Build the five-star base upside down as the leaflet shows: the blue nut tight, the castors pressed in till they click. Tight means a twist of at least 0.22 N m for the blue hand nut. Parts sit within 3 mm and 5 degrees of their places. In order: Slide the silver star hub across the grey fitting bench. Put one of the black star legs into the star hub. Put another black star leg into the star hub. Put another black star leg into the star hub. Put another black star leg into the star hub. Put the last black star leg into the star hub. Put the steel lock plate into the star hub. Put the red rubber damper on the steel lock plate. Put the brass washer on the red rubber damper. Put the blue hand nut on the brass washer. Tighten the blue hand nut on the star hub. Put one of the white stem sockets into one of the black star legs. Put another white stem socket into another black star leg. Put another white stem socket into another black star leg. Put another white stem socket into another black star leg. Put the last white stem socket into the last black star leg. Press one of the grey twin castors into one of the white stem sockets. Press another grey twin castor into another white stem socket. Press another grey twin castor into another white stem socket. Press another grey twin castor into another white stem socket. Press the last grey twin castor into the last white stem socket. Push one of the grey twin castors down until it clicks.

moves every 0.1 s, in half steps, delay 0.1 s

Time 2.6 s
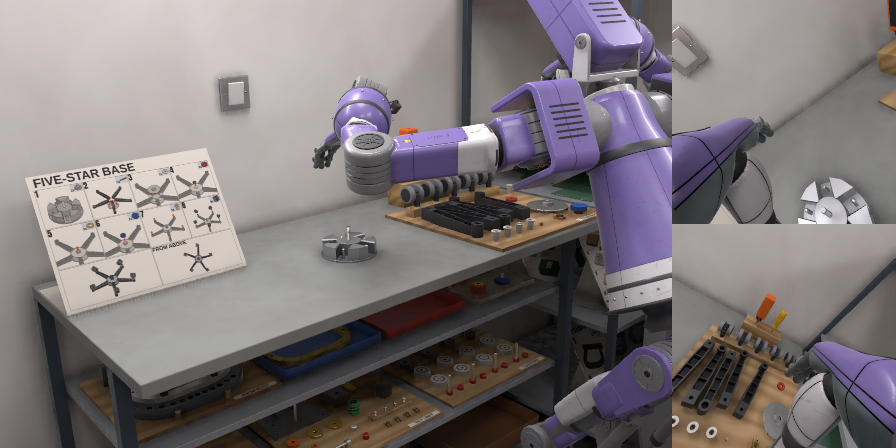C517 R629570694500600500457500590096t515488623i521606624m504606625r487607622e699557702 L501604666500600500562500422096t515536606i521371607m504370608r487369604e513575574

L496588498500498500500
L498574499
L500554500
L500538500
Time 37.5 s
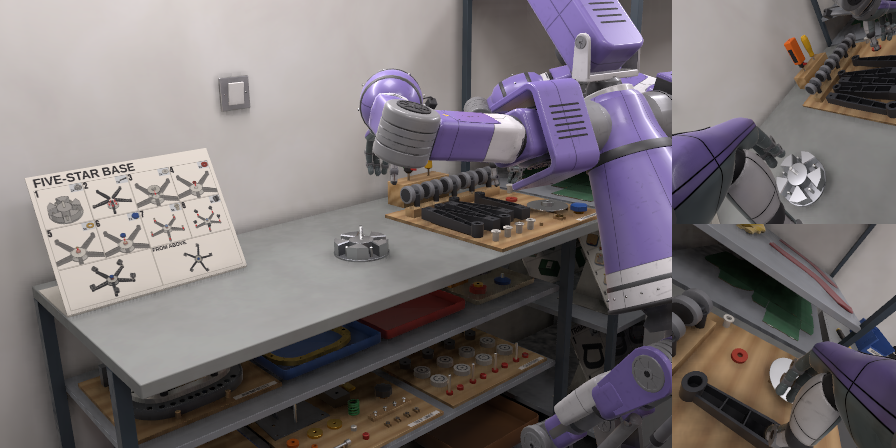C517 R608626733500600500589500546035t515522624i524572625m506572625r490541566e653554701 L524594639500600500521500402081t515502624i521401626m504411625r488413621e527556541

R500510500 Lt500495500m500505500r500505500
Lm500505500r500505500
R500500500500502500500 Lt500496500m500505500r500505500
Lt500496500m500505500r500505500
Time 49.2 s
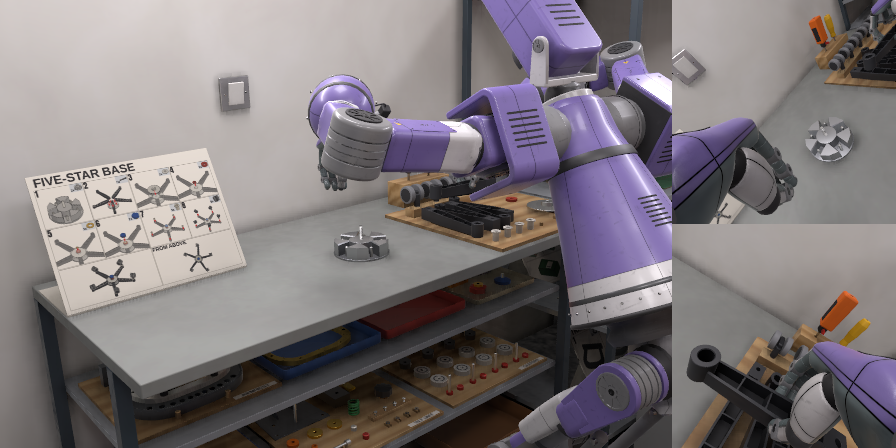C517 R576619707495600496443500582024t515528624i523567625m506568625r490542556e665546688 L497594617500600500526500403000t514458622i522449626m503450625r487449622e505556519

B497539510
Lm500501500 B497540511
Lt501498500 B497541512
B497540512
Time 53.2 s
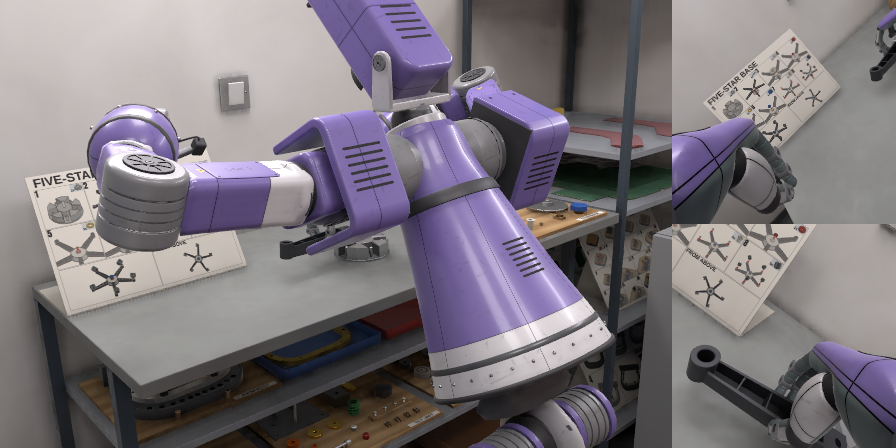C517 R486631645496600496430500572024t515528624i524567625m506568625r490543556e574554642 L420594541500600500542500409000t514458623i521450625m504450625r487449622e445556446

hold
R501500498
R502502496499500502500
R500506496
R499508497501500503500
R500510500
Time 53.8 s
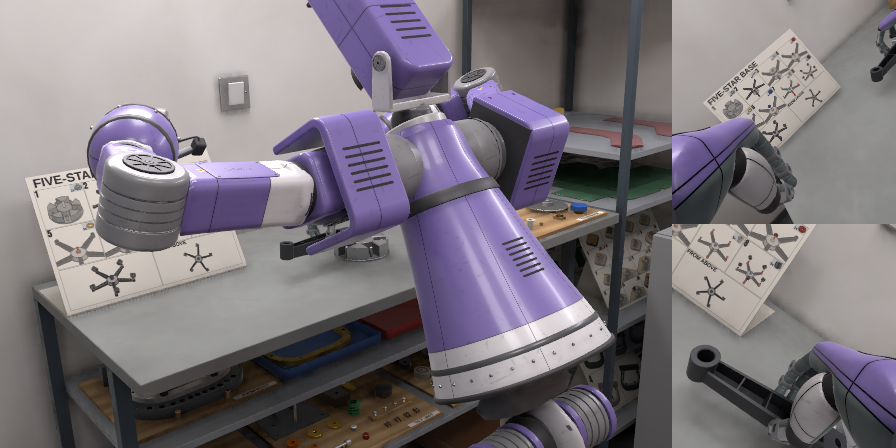C517 R486632644495600495430500572024t515528624i524567625m506568625r490543556e574554642 L420594541500600500542500409000t514458623i521450625m504450625r487449622e445556446

R502510501
R500510500
R500512500
R500512500
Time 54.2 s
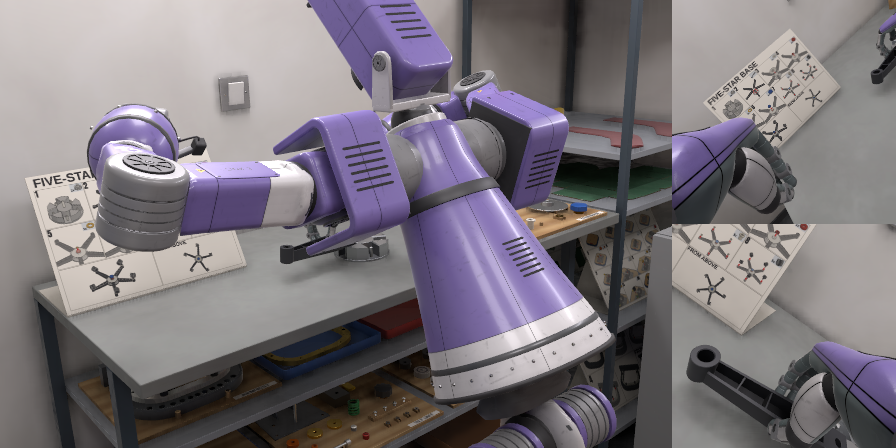C517 R486635644494600496430499572024t515528624i524567625m506568625r490543556e574556643 L420594541500600500542500409000t514458623i521450625m504450625r487449622e445556446

R500510500
R500510500
R500510500501500498500
R500512500e489498500
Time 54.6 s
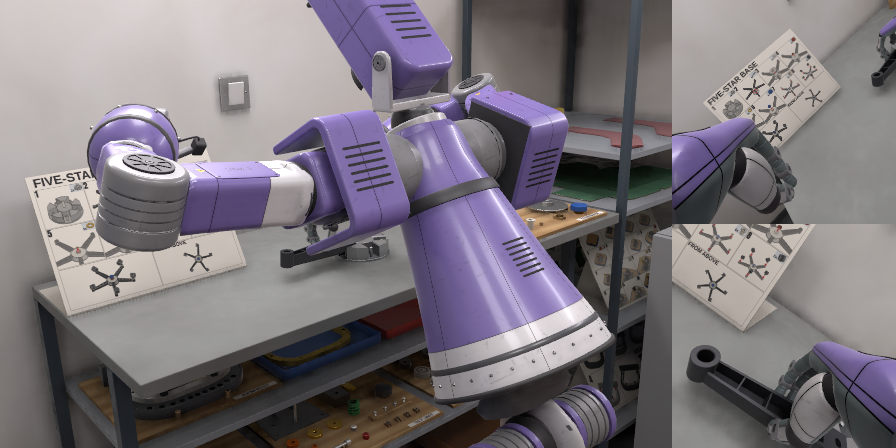C517 R486637645494600496430499572024t515528624i524567625m506568625r490543556e574557643 L420594541500600500542500409000t514458623i521450625m504450625r487449622e445556446

R498512499501500498500
R498512499503500499500
R501512498503500497500
R501510498
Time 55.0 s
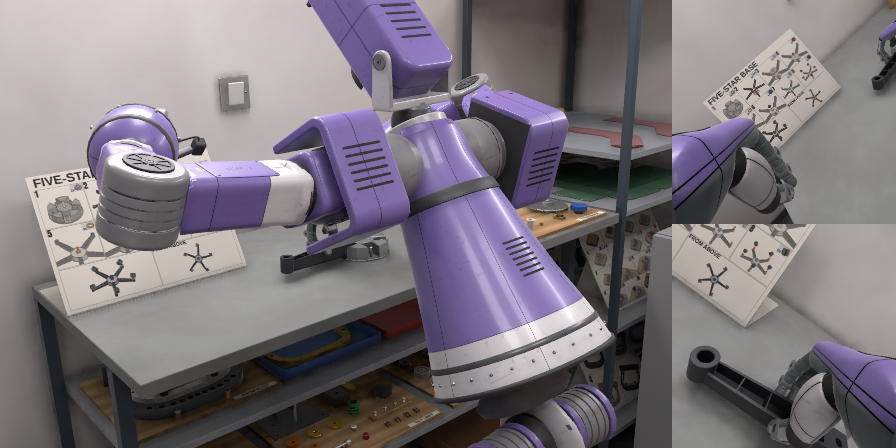C517 R486639645496600497430499571024t515528624i524567625m506568625r490543556e572558643 L420594541500600500542500409000t514458623i521450625m504450625r487449622e445555446

R498510499501500498500
R498512499501500498500
R500508500
hold
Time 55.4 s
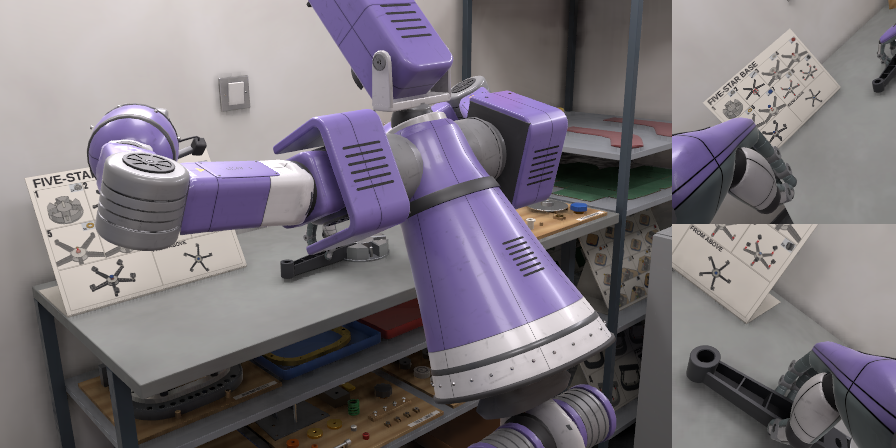C517 R486642644497600498430500571024t515528624i524567625m506568625r490543556e570559643 L420594541500600500542500409000t514458623i521450625m504450625r487449622e445555446

hold
hold
R500500500t502519494i499491497m500490496 Li500502500
Rt500505499i500498499m500497499
Rt500499500i500501500m500501500
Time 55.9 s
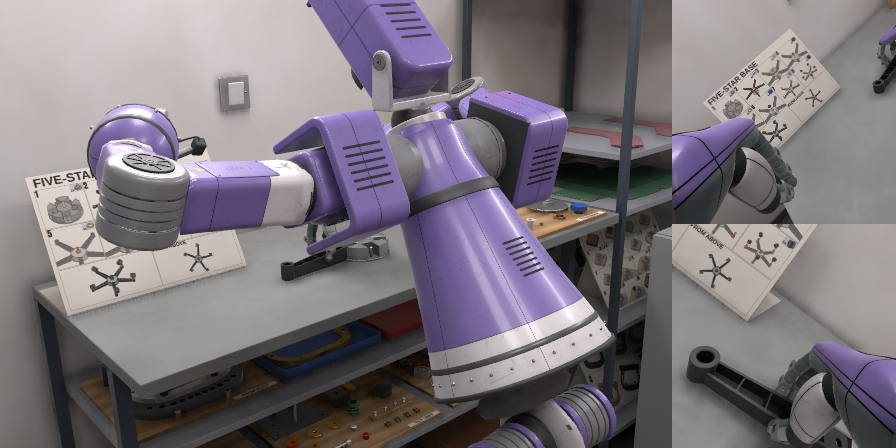C517 R486642644498600498430500571025t515528624i524567625m506568625r490543556e570559643 L420594541500600500542500409000t514458623i522449626m504450625r487449622e445555446

Rt500499500i500501500m500501500
Rt500499500i500502500m500502500
Rt500498500i500502500m500502500
Rt500497500i500503500m500503500
Ri500501500m500501500
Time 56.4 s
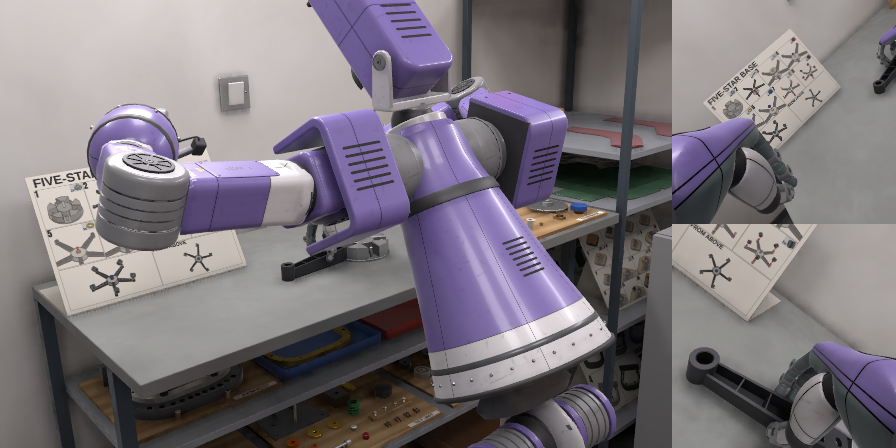C517 R486642644498600498430500571031t515525624i524570625m506571625r490543556e570559643 L420594541500600500542500409000t514459623i522450626m504450625r487449622e445555446

R500498500t500497500r500498504
R500488500i499500500r500497506
R500474500t500499500r500497507 Li499502499
R500460500r500499505
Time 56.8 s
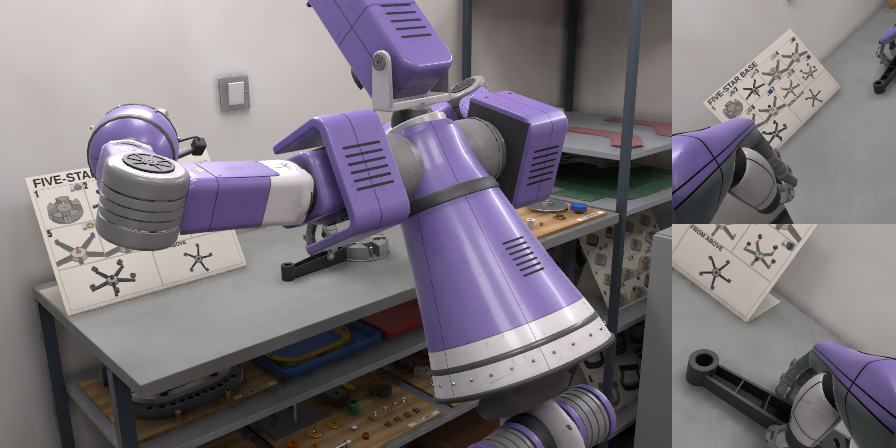C517 R486641644498600498430500571035t515522624i524571625m506572625r490541561e570559643 L420594541500600500542500409000t514459623i522450626m504450625r487449622e445555446

R501454498i500501500r500500504
R501452498
R500458500
R499466502
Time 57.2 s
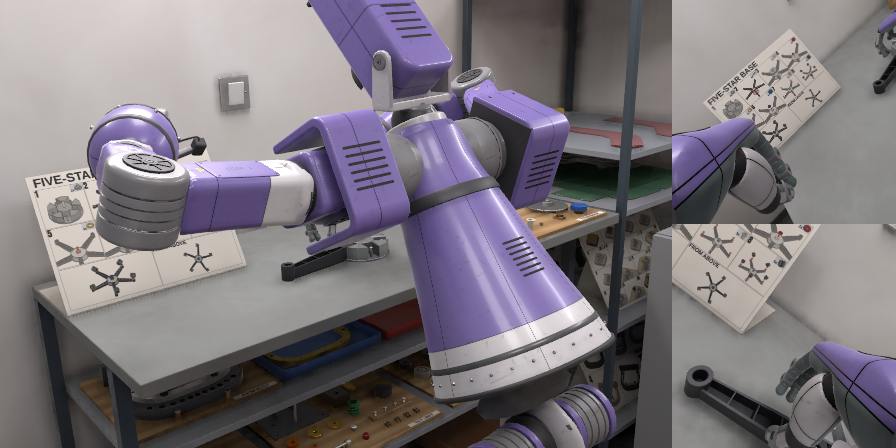C517 R486631644497600498430499571035t515521624i524572625m506572625r490540566e573554642 L420594541500600500542500409000t514459623i521449626m504450625r487449622e445555446

R500480500
R500490500
hold
hold
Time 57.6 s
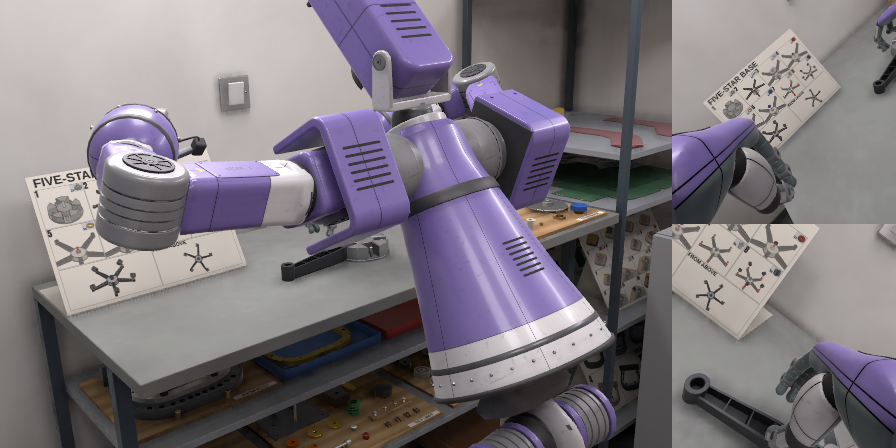C517 R486627644498600498430500571035t515521624i524572625m506572625r490540566e574551642 L420594541500600500542500409000t514459623i521449626m504450625r487449622e445555446

hold
B499499502
B495495507
B491490514
B486484521
R503498499 B482479528
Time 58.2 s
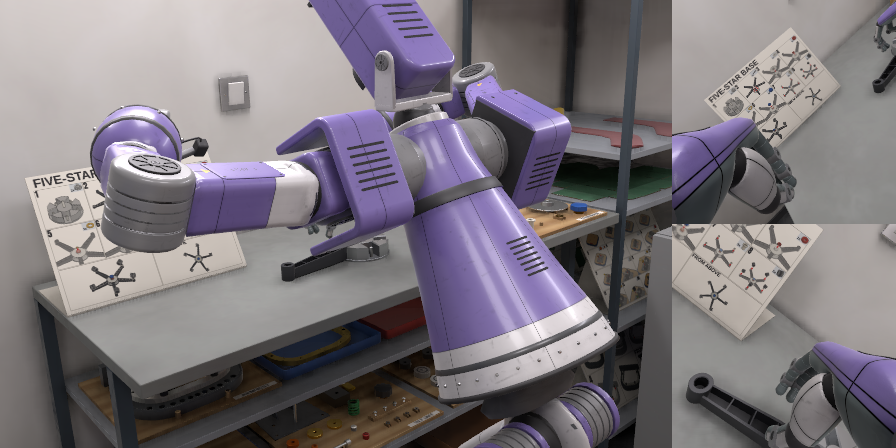C517 R486628643498600498429500570035t515521624i524572625m506572625r490540566e574551642 L421595539500600500544500410000t514459623i521449626m504450625r487449622e449555444

B478475533
B476472538
B473468543
B471465547
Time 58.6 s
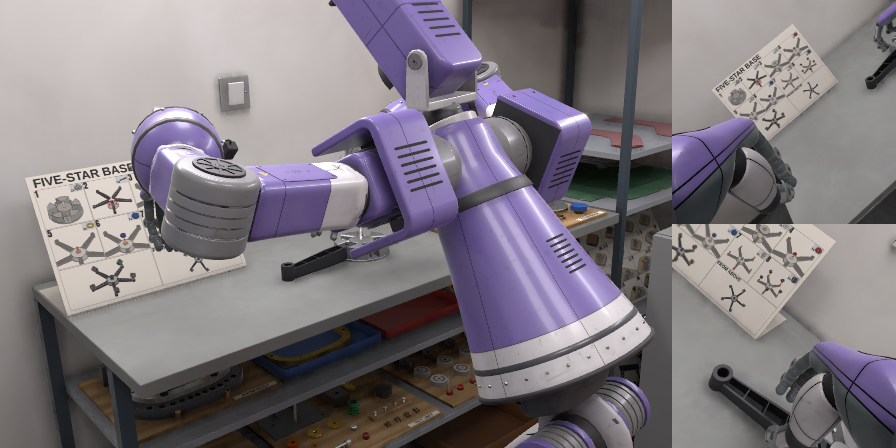C517 R488627637498600498423500563035t515521624i524572625m506572625r490540566e576551644 L434595527500600500552500415000t514459623i521449626m504450625r487449622e470555435

B469463549
B468462551
B466460554
B466460554
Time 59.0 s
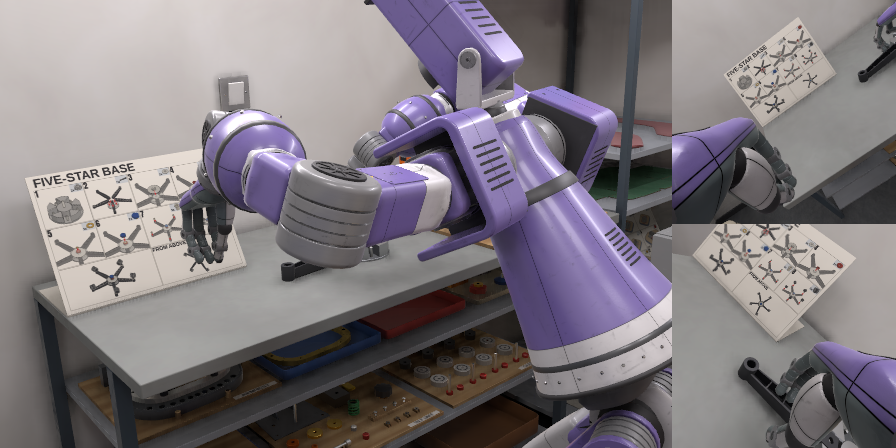C517 R492627627498600498414500552035t515521624i524572625m506572625r490540566e578551647 L454595511500600500564500423000t514459623i521449626m504450625r487449622e503555426

B467460553
B468461551
B468462550
B470465547
